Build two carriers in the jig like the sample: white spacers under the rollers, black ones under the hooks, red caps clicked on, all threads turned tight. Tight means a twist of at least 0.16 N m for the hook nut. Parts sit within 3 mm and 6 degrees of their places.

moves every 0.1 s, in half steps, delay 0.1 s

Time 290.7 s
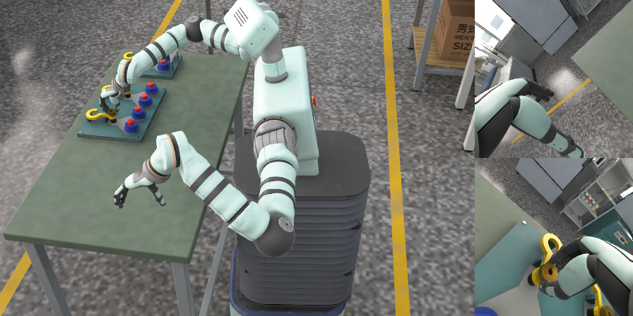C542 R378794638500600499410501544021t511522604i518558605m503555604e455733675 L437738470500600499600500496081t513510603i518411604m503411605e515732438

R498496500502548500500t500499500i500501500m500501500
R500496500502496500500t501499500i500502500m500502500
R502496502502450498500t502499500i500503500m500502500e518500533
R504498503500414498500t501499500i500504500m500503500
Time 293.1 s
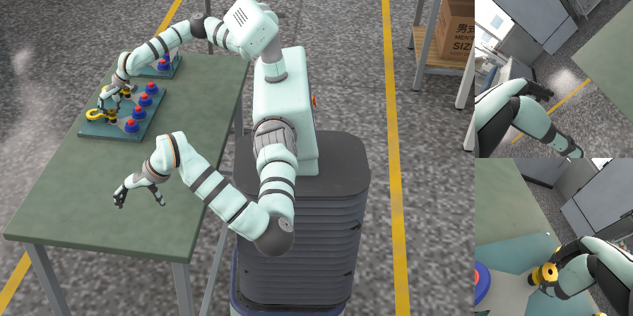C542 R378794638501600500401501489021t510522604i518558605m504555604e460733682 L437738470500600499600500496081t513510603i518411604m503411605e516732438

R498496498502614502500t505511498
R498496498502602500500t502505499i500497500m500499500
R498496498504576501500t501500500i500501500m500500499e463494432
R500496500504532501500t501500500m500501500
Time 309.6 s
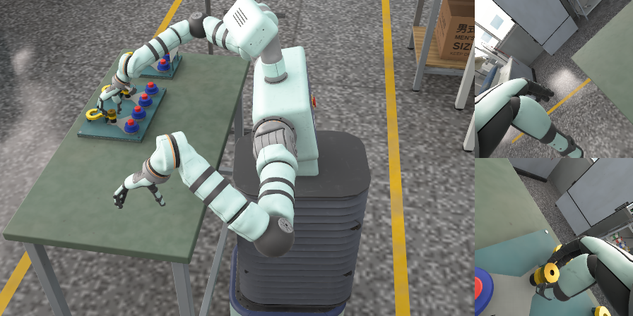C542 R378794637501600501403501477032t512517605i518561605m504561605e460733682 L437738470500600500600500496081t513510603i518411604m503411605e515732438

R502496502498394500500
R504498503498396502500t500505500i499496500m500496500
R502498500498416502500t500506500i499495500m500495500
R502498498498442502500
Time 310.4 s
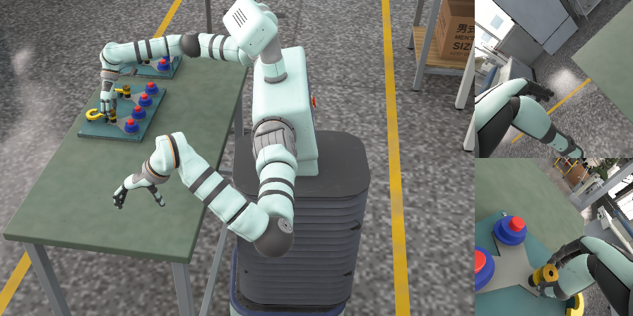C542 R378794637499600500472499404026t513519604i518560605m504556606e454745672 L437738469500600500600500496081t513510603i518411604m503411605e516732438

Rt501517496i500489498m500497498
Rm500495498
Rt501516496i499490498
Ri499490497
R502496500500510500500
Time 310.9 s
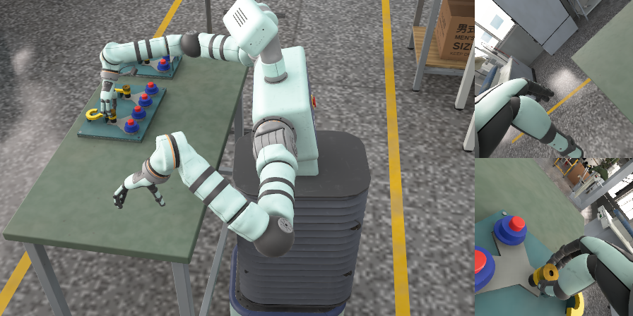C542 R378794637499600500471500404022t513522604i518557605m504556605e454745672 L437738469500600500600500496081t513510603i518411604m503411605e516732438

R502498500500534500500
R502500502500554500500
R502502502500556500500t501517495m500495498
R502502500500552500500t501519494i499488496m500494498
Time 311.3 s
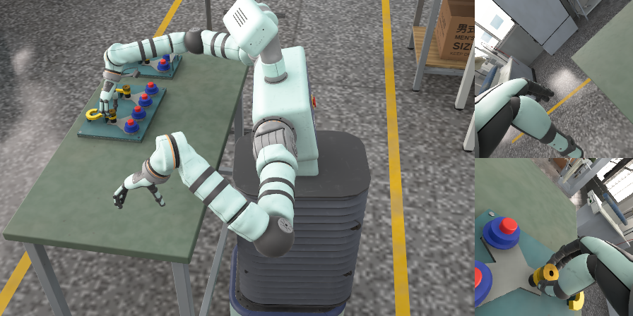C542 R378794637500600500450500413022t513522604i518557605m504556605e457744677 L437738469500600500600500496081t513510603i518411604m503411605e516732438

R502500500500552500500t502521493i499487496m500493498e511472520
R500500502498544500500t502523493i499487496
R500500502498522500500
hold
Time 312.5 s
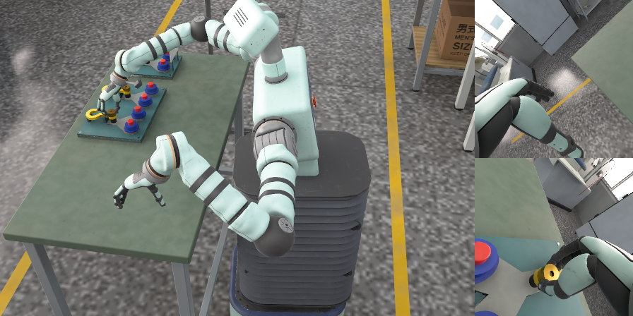C542 R378794637500600500411500454021t512522604i517556605m503556605e461736683 L437738469500600500600500496081t513510603i518411604m503411605e515732438

R500500502500536500500
R500500502500522500500
hold
hold
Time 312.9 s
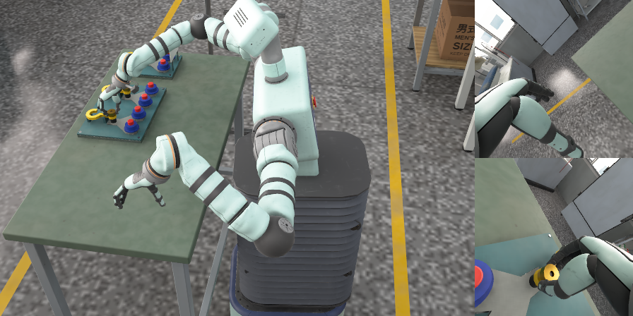C542 R378794637499600500403499477021t512522605i517556605m503556605e461734683 L437738469500600500600500496081t513510603i518411604m503411605e515732438

hold
R502500502500514500500
R502500502500528500500
R502500502500536498500
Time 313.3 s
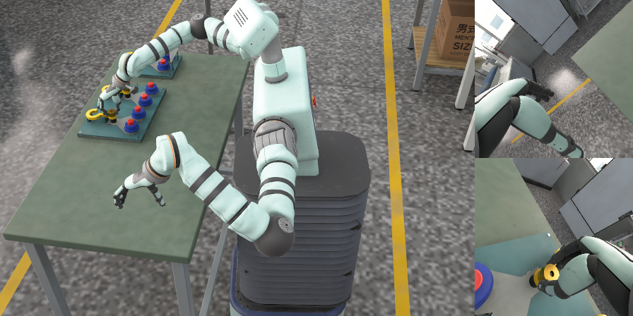C542 R378794637499600500402499482021t512522604i517556605m503556605e461734683 L437738469500600500600500496081t513510603i518411604m503411605e515732438

R502500502500538498500
R502500502502524500500
hold
R502500502500502500500
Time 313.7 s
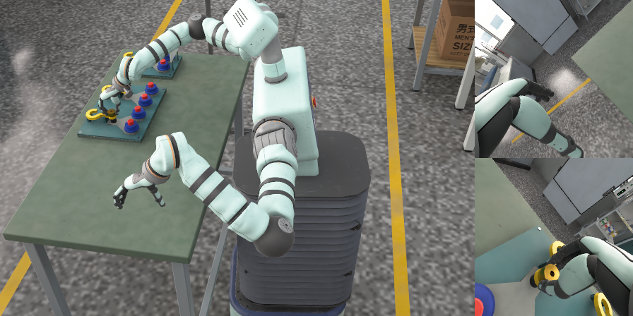C542 R378794637500600500400500505021t512522604i517556605m503556605e459733681 L437738469500600500600500496081t513510603i518411604m503411605e515732438

hold
hold
R502500502500510498500t504522492m501492497
R502500502500522498500e488494484
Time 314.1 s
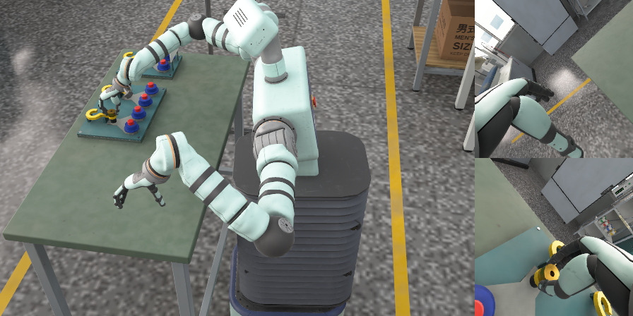C542 R378794637499600500400499506021t512522604i517556605m503556605e459733681 L437738469500600500600500496081t513510603i518411604m503411605e515732438

R502502500500530500500
R502500500500536500500
R502500500500538500500
R500500500502534500500
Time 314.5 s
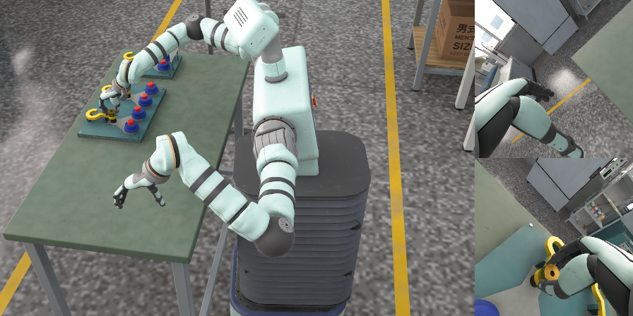C542 R378794637500600500404500527021t513523604i517556605m504556605e457732677 L437738469500600499600500496081t513510603i518411604m503411605e516732438

R502500500502522498500
hold
hold
hold
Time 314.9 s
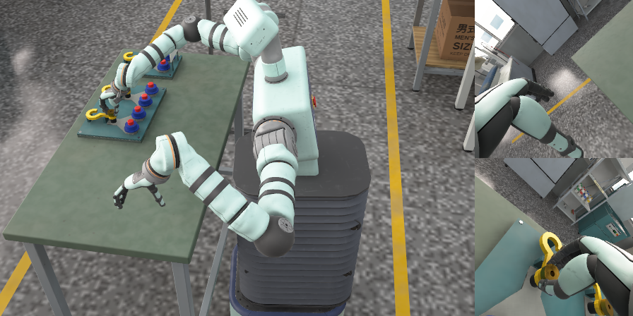C542 R377794637500600501410500543021t513523604i517556605m504556605e454732674 L437738469500600500600500496081t513510603i518411604m503411605e516732438

R502500502498508500500
R502500502498516500500
R502500502500512500500
hold
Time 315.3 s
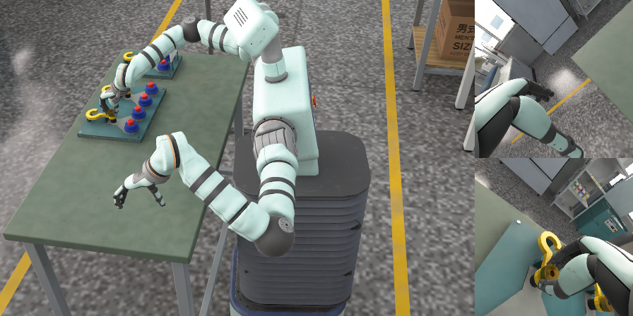C542 R377794637500600500412500548021t513523604i517556605m504556605e454732673 L437738469500600500600500496081t513510603i518411604m503411605e516732438

hold
R502500500500510498500
R502500500500522498500
R502500500500530500500
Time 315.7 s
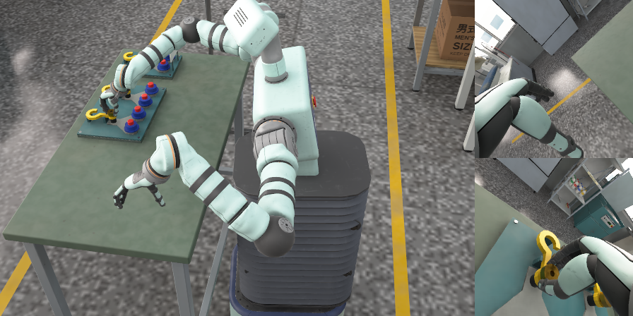C542 R377794637500600500415500553021t513523604i517556605m504556605e453732672 L437738469500600500600500496081t513510603i518411604m503411605e516732438

R502500500500536500500
R502500500500538500500
R502500500500534498500
R502500500500522498500
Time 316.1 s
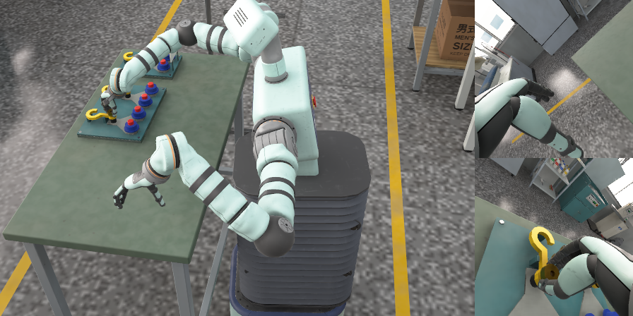C542 R377794637500600500431500572021t513523604i517556605m504556605e450732667 L437738469500600500600500496081t513510603i518411604m503411605e516732438

Rt502521493i500486495
hold
hold
Rt501511497i499493498m500496499
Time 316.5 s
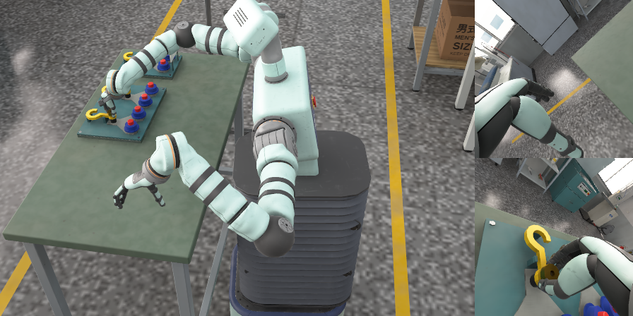C542 R377794637500600500439500579022t513522604i518557605m503557605e449732664 L437738469500600500600500496081t513510603i518411604m503411605e516732438

Rt500501500i499500500m500499500
Rt500499500i499501500m500501500
Rt500499500i500502500m500502500
Rt500498500i500502500m500502500
Rt500497500i500503500m500502500
Rt500495500i500505501m500504500
Ri500506501
Ri500507501m500502500
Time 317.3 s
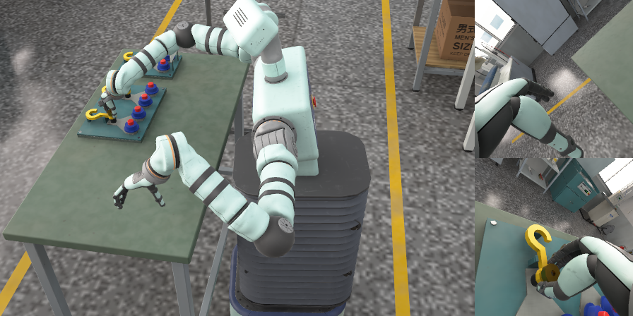C542 R377795637500600500438500579029t513518604i518560605m503561605e449732664 L437738469500600500600500496081t513510603i518411604m503411605e516732438

Ri500506500
Ri500500499
Ri500497500
hold
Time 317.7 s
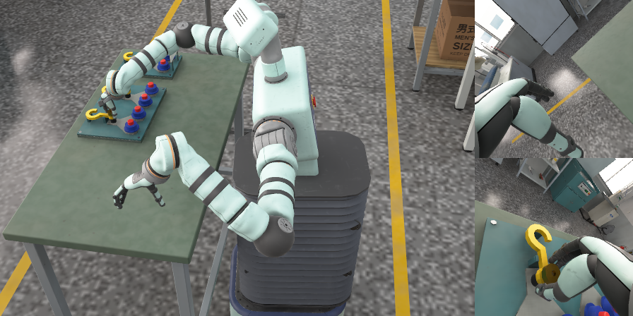C542 R377795637500600500438500579036t513516604i518566605m503563605e449732664 L436738469500600500600499496081t513510603i518411604m503411605e516732438

hold
hold
R501494504500480500500i500499500
R501492504500456500500t500504500i500496500m500498500
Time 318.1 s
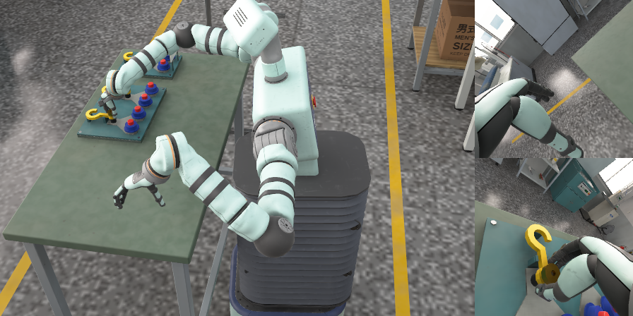C542 R377795637500600500437500577035t513516604i518563606m503563605e449732664 L437738469500600500600500496081t513510603i518411604m503411605e516732438

R503494505500430500500t500501500i500499500m500499500e529498552
R504496503498412500500
R504498503498404500500
R504496503498402502500
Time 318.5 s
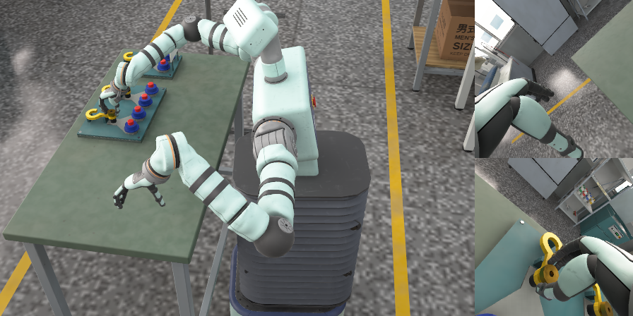C542 R377794637501600501405501532032t513517604i518561606m503562605e455732675 L437738469500600500600500496081t513510603i518411604m503411605e516732438

R504496503498402502500
R502498502498404500500
R502498502498404500500
R502496502498406502500t500502500i500496500m500497500
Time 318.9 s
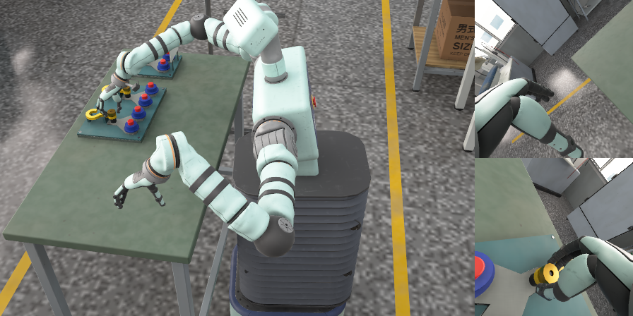C542 R378794637501600501409501459032t513517604i518562606m503562605e461735683 L437738469500600500600500496081t513510603i518411604m503411605e516732438

R502496502498422502500t500504500i500494500m500495500
R502496500500444502500t500504500i500494500m500495500
R502498500500470502500t500504500i500499500m500495500
Rt500499500m500495500
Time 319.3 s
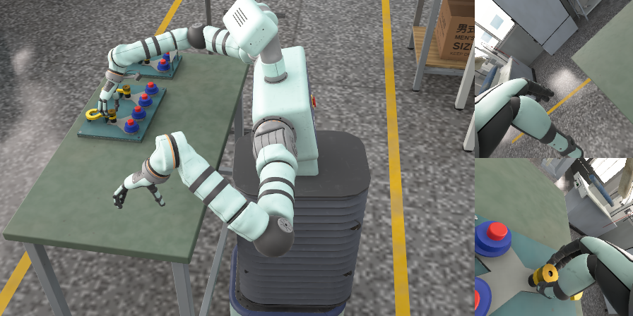C542 R377794637500600500440500420025t513519605i518557606m503557605e459742680 L436738469500600499600500496081t513510603i518411604m503411605e516732438

Rt500499500m500495500
R504498501500500500500t500509498i500491498m500498499
Rt501519495i499487496m500496497
Rt501517496m500497498
Rt502518495i499488496m500495498
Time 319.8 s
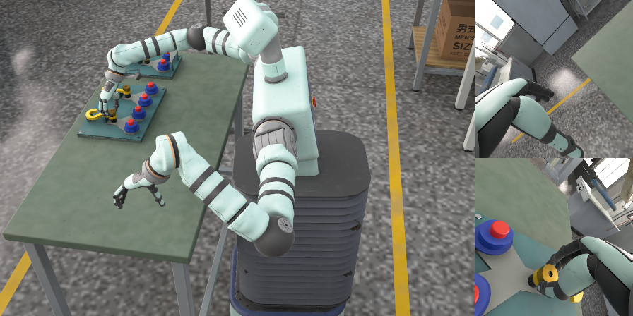C542 R378794637500600500442500419022t512521604i518555605m503554605e459743679 L437738469500600500600500496081t513510603i518411604m503411605e516732438

R502496500
R502496500500502500500t503518495
R502496500500510500500
R502498500500522500500
R502498500500530500500
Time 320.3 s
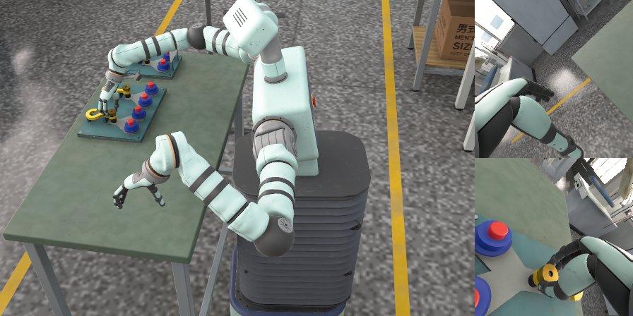C542 R378794637500600500437500422021t512521604i517555605m503554605e459742680 L437738469500600500600500496081t513510603i518411604m503411605e516732438

R504500501500534500500e505478509
R504500501500536500500
R502502500500534500500t503519494i500487496
R502502500500522500500t504522493i500486496m501494498
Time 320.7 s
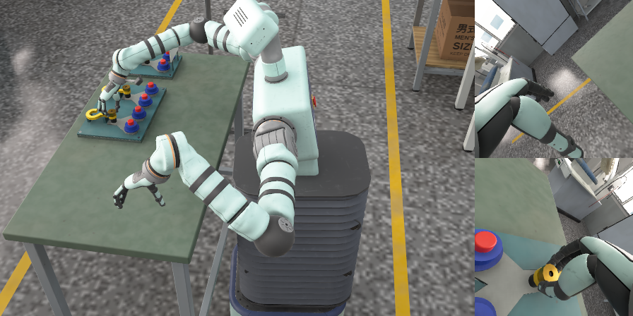C542 R378794637500600500419500441021t512521604i517555605m503554605e461738682 L437738469500600499600500496081t513510603i518411604m503411605e516732438

R502500500t504524492i500484495
Rt504525491i499483494m501493497
hold
R502500500500500500500t505525491
R502500500500508500500
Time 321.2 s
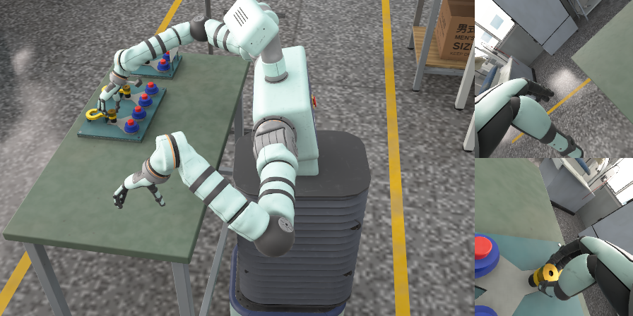C542 R378794637500600500416500446021t512521604i518555605m504554605e461736683 L437738470500600499600500496081t513510603i518411604m503411605e516732438

R502500500500518500500
R502500500500524500500
R502500498500524500500
R502500498500516500500
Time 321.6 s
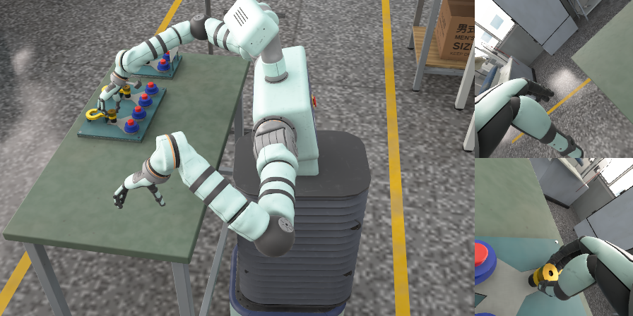C542 R378794638500600500410500457021t512521604i518555605m504554605e461735683 L437738469500600499600500496081t513510603i518411604m503411605e516732438

hold
hold
hold
R502500500500508500500
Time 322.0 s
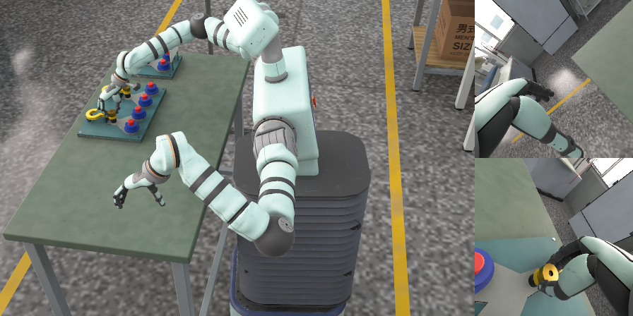C542 R378794637500600500407500463021t512521604i518555605m504554605e461734683 L437738470500600499600500496081t513510603i518411604m503411605e516732438

R502500500500516500500
hold
hold
hold
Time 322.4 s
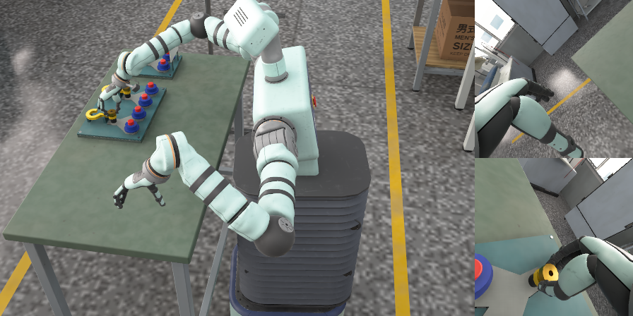C542 R378794637499600500405499470021t512521604i518555605m504554605e461733683 L437738469500600500600500496081t513510603i518411604m503411605e516732438

R502500500500512500500
R502500500500522500500t506525491
R502500500500530498500
R502500500502534498500
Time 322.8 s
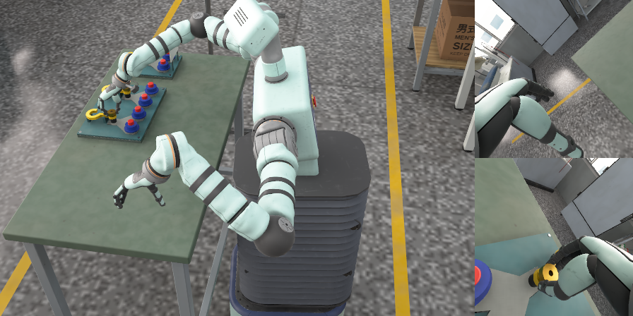C542 R378794637499600500402499478021t512521604i518555605m504554604e461733683 L437738469500600499600500496081t513510603i518411604m503411605e516732438

R502500498502536500500
R500500498500534500500
R500500500500522500500
hold
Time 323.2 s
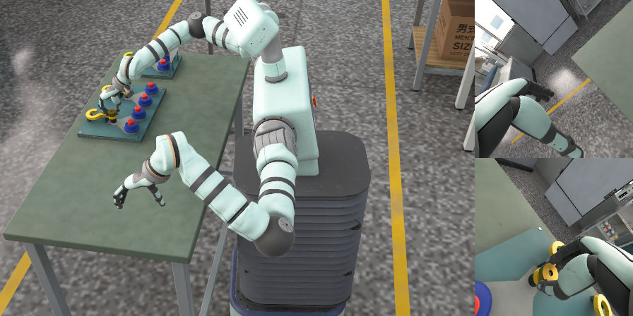C542 R377794637500600500400500504021t513521604i518555605m504554604e459732680 L437738470500600499600500496081t513510603i518411604m503411605e516732438

hold
R502502498500508498500
R503502496500516498500
R501502496500512500500
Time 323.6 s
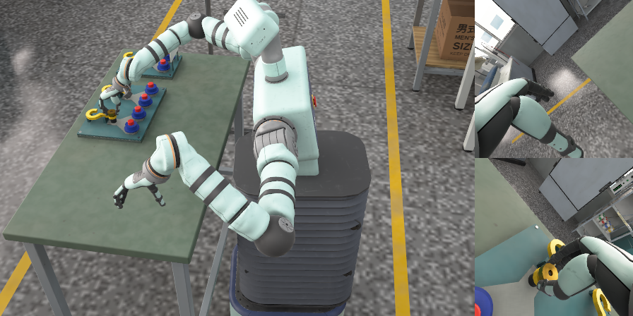C542 R378794637500600500401500510021t514521604i518555605m504554604e458732680 L437738470500600499600500496081t513510603i518411604m503411605e516732438

hold
hold
hold
R503502496500508498500
